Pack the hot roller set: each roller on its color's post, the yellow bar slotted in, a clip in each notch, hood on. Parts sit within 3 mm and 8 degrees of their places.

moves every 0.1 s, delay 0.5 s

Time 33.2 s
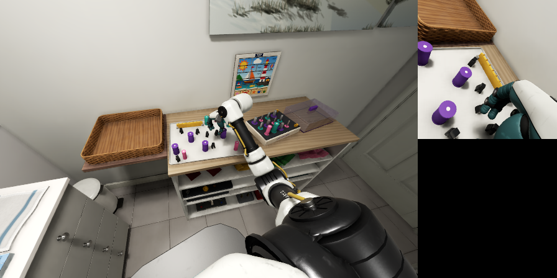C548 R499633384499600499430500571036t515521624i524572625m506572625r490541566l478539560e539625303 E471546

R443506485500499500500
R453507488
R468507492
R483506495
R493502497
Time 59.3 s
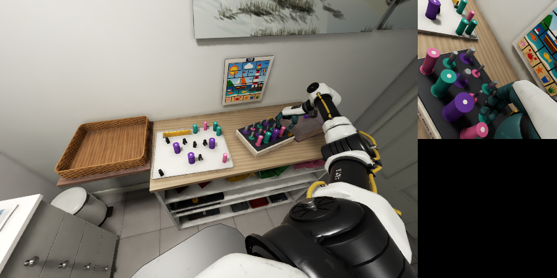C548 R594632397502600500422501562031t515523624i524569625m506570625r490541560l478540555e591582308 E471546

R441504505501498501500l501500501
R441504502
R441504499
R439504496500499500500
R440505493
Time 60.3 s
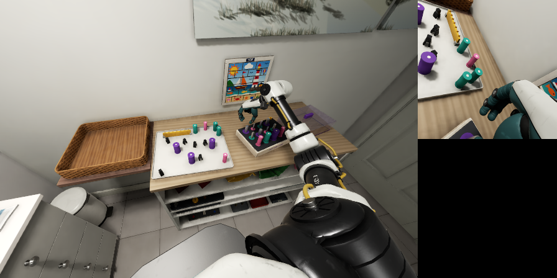C548 R540629400501600500420501560031t515524624i524569625m506570625r490540566l479540559e573602312 E471546

R449505468
R452504465500499500500
R455504462500499500500
R455504460
R456505459499498500500
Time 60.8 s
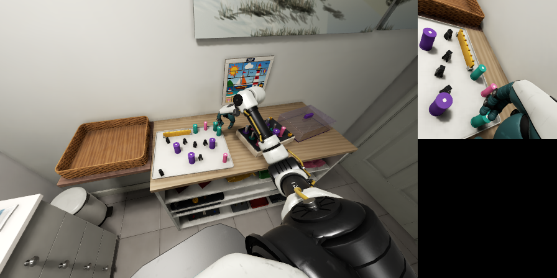C548 R513632391501600500419500558031t515524624i524569625m506570625r490540566l479540559e556615309 E471546

R457505460
R458507461
R465508468
R475508476
R487506487
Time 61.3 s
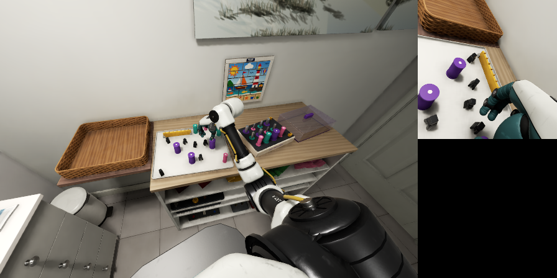C548 R490635373500600500418500557031t515524624i524569625m506570625r490540566l479540559e536628298 E471546

R495502495
hold
R499499499
hold
R499499498t500494500i500507500m500506500
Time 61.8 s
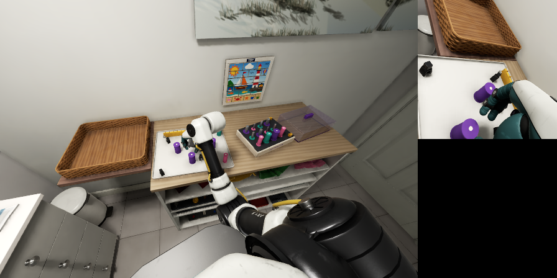C547 R476639359501600500417501556031t515524624i524569625m506570625r490540566l479540559e517633285 E471546

R500503499t500492500i500508500m500508500
R500510500t500493500
R500519500
R499524500
R499522499501500501500
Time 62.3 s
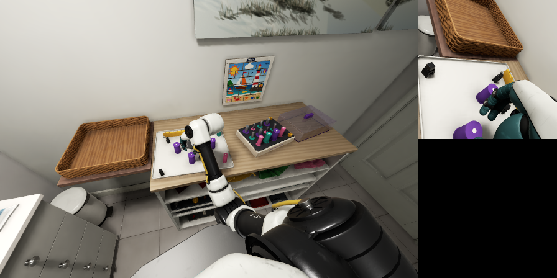C548 R475640359500600500417501556032t515523624i524570625m506571625r490540566l479540559e516633284 E471546

R499515499
R500507499
hold
hold
R499498498
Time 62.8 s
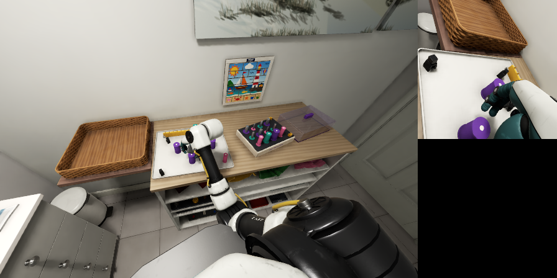C548 R475649360500600500417500556046t515516624i524577625m506578625r490540566l479540559e518635281 E471546

hold
Rt500506500i500496500m500495500
hold
Ri500495500
Rt500504500i500496500m500495500
Rt500504500i500496500
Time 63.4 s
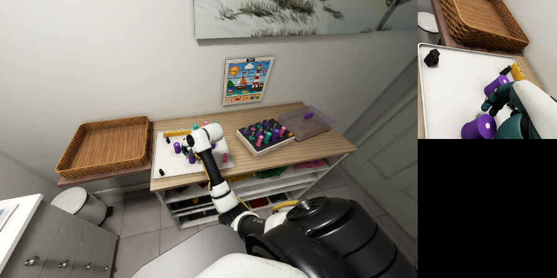C548 R475651360499600500417499556046t515516624i524577625m506578625r490540566l479540559e519636280 E471546

Ri500496500m500496500
Rt500504500i500496500m500495500
Rt500499500i500496500m501500500
Ri500498500m500501500
Rt500506499m500498499r500500499
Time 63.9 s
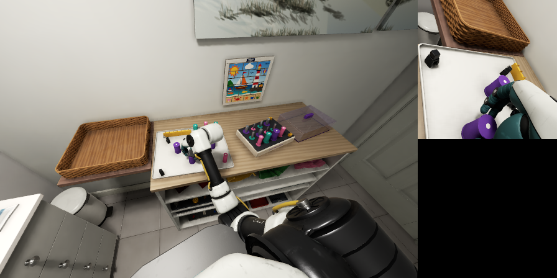C548 R475651359499600500417499556033t515523624i524571625m506571625r490540566l479540559e519636280 E471546

Rt501513497i499497499m499495498r500500497l500500498
hold
R500494499i499496499m500494499r500500497l501500497
R500486499t501509498i499495499r500500497
R503472502r500500497l501501498
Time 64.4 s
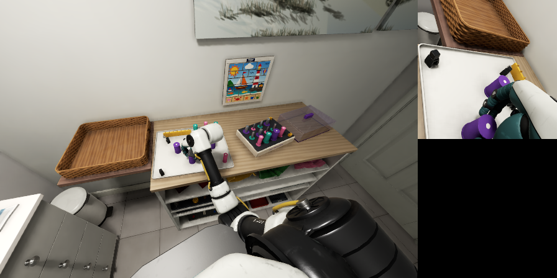C548 R475651359500600500417499556030t515523624i524567625m506569625r490540566l479540559e519636280 E471546

R509458506m500494498r500500497l500500498
R520453512
R533457519r500500497l500500498
R543468524
R549479527
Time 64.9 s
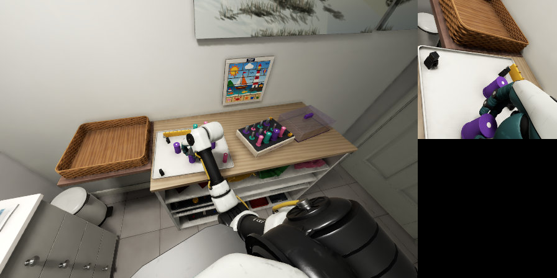C548 R476646360500600500417500556027t515526624i524568625m506569626r490540562l479540556e519635282 E471546

R551486529r500501498l500501498
R552489529
R551490529500500500500t500511498m500494498
R551491529t501512498i500494499m500493498r499501499l500501499
R551491530t501514497
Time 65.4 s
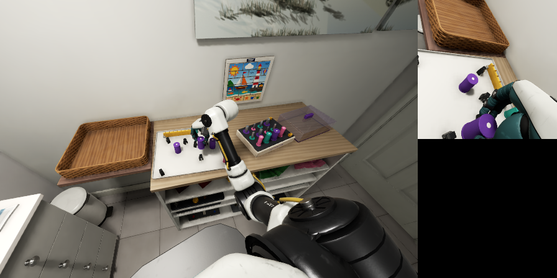C548 R492629369500600500417500556027t515526624i523567625m506568625r490540558l479540553e540627299 E471546

R551491530r499502499
R551491530i499494498m499492497
R552492530
R551495529
R549500528
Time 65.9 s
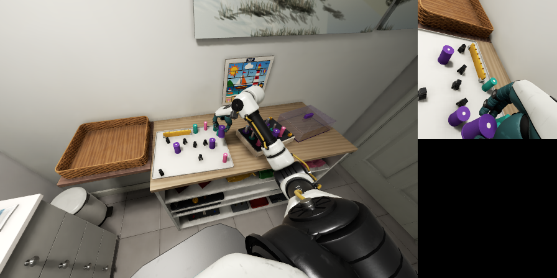C548 R518625385500600500417500556027t515526624i524567625m507568625r490541556l478542551e569610308 E471546

R540505523
R525510514
R512510506
Rt501509498i499497499m500495498
R500500498
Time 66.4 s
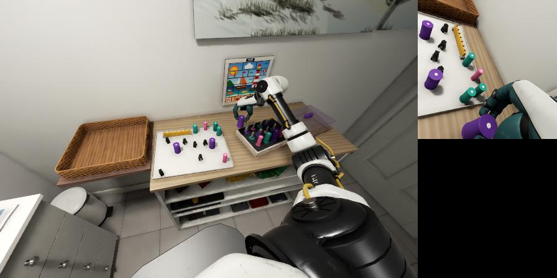C548 R543623400499600500417500556027t515526624i524567625m506568625r490543556l478542551e575598313 E471546

hold
hold
hold
hold
R499498499
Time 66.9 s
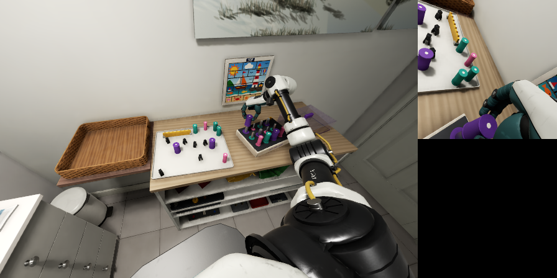C548 R550627404500600500417500556027t515526624i524567625m506568625r490543556l478542551e573596315 E471546

R500498499
hold
R500498499
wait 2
R499499498501500499500
R498502497
R499505497t500509498
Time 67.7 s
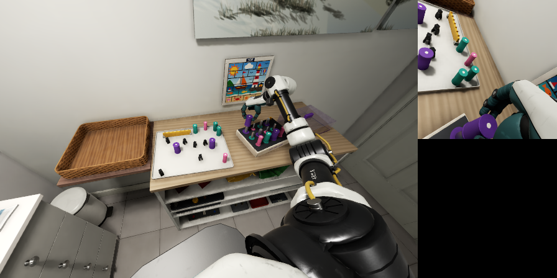C548 R551627404500600500417500556027t515526624i524567625m506568625r490543556l478542551e573596315 E471546

R499507498
R499512499
R499516498
R500519498
R500519498
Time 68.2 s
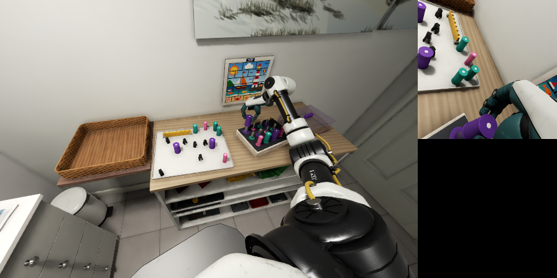C548 R550628404501600501417500556027t515526624i524567625m506568625r490543556l478542551e573597315 E471546

R499515499
R499510499
hold
hold
Rt499512497i500496499
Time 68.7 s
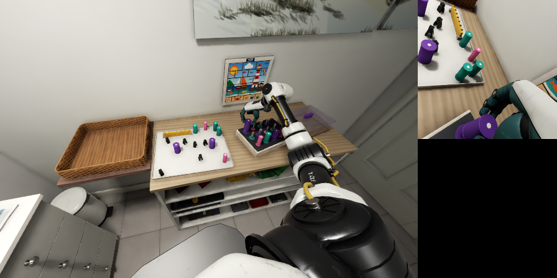C548 R550636404501600501417500556027t515525624i524567625m506568625r490543556l478542551e572600314 E471546

Rt499510498
Rt499511498
Rt500505499i499498500m500497500
Rt501500500i499500500m500499500
Rt500498500i500502500m500502500
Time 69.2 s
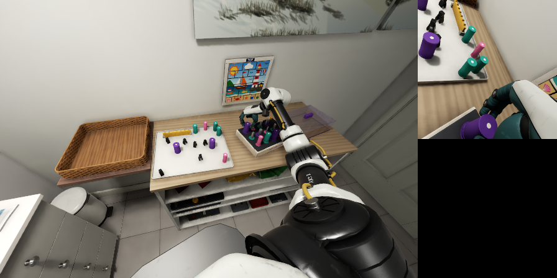C548 R550640404501600501417500556027t515525624i524567625m506568625r490543556l478542551e572601314 E471546

R500498499t500496500i500504500m500504500
R500494498t500493500i500508500m500507500r500499502l500499501
R499487498r501497503l501498505
R494476499500498499500t500496500r500498506l500499503
R486465500500496500500t500499500r500499504l501499506
R472466502500492500500l501499504
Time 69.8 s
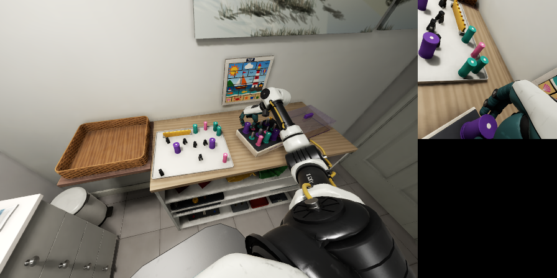C548 R550640404501600501417500556032t515523625i524569625m506570625r490543556l478542551e572601314 E471546

R457482503500489500500r500501504
R446500505500486500500l500499502
R444512506499485500500
R445517506499485501500r500500502l500500501
R448520504500486501500
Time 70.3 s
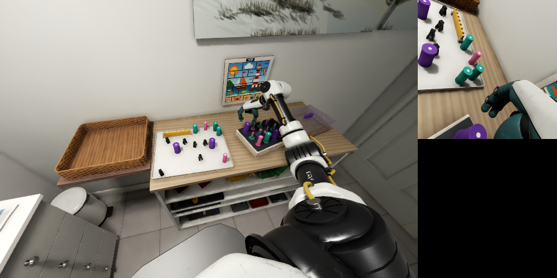C548 R543628405501600501413500550043t515517625i523576625m506576625r490540562l479540558e569598317 E471546

R458519502500489500500r500499501
R472515501
R486509500501498500500
R495504499
hold
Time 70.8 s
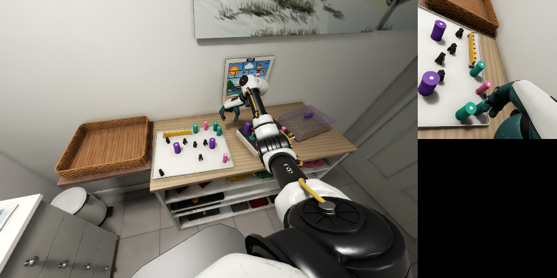C548 R520635408500600500404500529043t515517625i523576625m506576625r490541566l478539559e545598325 E471546

hold
hold
R499502498t500501500i500501500
R499509497t501506499i500499500m500498499
R500518497t500502500m500499500
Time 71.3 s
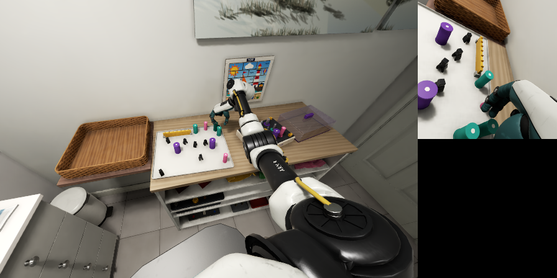C548 R512640409500600500403500524043t515517625i523576625m506576625r490540566l478539559e537597327 E471546

R500523497t500505499i500498500m500498500
R500520498t500499500i500501500m500501500
R499514498i500499500m501500500
hold
hold
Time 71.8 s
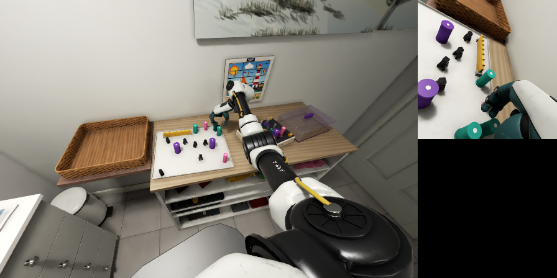C548 R512644409500600500403500524039t515521624i523575625m506575625r490540566l478539559e537598326 E471546

hold
hold
R500498498
Rt500504500i500496500m499496500
hold
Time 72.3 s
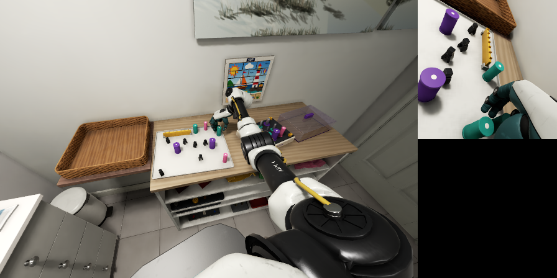C548 R512651409500600500403500524039t515520624i523574625m507575625r490540566l478539559e536598326 E471546

Rm500496500
Rt500503500i500497500m500496500
Rt500503500i500497500m500496500
Rt500503500i500497500m500496500
Rt500503500i500497500m500496500
Rt500503500i500497500m500496500
Rt500504500i500497500m500496500
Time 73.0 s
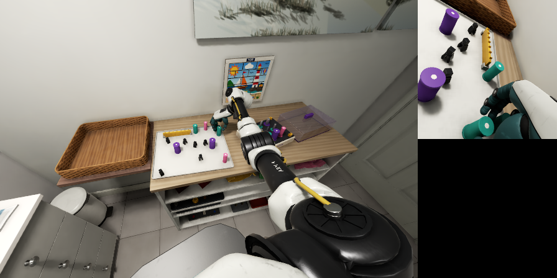C548 R512651409500600500403500524031t515524624i523570625m506570625r490540566l478539559e536598326 E471546

Rt500499500i500497500m500501500
Ri500497500
Rt500501500i500501501m500499500
Rt500508499i500499500m500496499r500500499
Rt501512498i500497499m500494499r500500497l501500497
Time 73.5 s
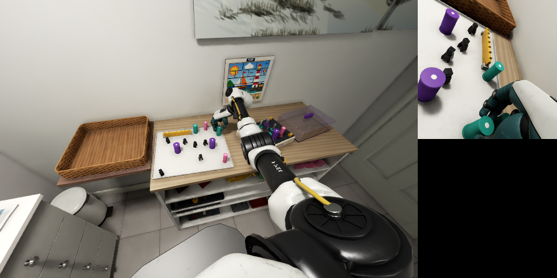C548 R512651409500600500403500524023t515527624i523565625m506565625r490540566l478539559e536598326 E471546

R499497498t500507499i500498499m500496499
R500490498t500507498i499497499m500495498r500500497
R501481497t500508498m500494498r500500497l501500497
R510467494500499500500t500509498i499496499
R520459490t500510498r500500497
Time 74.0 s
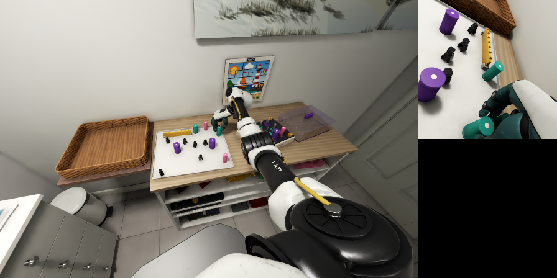C548 R512651409500600500403500524021t515528624i524564625m506565625r490540565l479539559e536598326 E471546

R533456487500498500500t500511497r500500497l500500498
R541462483500497500500t501512496i500495498m499493497l500500498
R548467481500497500500t501513496m499492497r500501498l500501498
R550472480499497500500r500501498
R551476480499497500500i499495499l500501499
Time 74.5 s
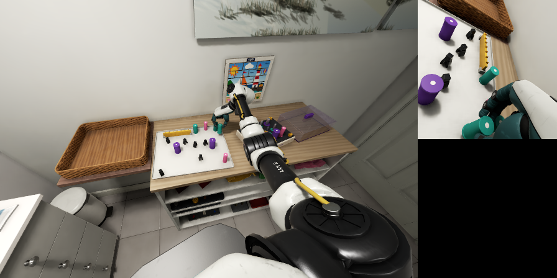C548 R516640407500600500403500523021t515528624i523564625m507565625r490540561l479539555e541599325 E471546

R552479480500497500500r500501499l500501499
R550488480500497500500
R547498481
R531508486r499501499l500501499
R516513492
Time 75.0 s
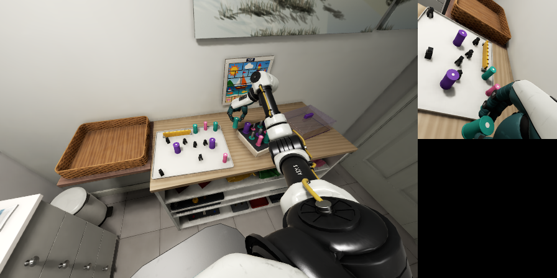C548 R541624398500600500402500518020t515529624i524564625m506564625r490541557l479540552e563596321 E471546

R503510497
hold
hold
hold
hold
